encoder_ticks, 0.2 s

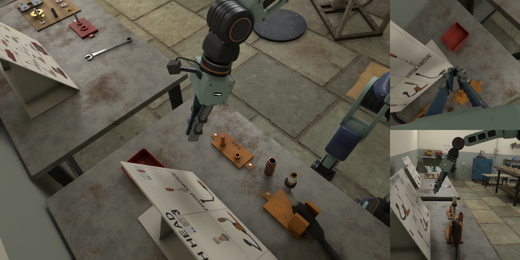R joints 72 50 50 77 -36 48 -167, 561 -429 150, 38 -10 -92, -53 -83 -13, 10. Torso joints 352. Camera 812 -141 699, -38 -43 -82, -66 75 -8
2868,2616,2617,2926,1639,2589,149,10,352

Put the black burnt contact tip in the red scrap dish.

2841,2682,2593,2861,1614,2527,171,0,352
